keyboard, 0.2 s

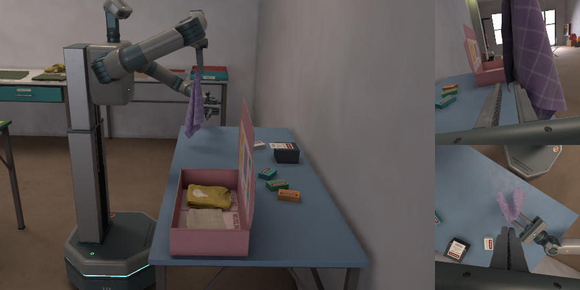R -77 325 1977, 9 99 4, -38 0 92, 2. L -56 574 1987, -13 5 -99, -99 0 13, 24. Base. Camera 752, 1 34 94, 100 -3 0

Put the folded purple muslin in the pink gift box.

R> x2 L> f1 s11
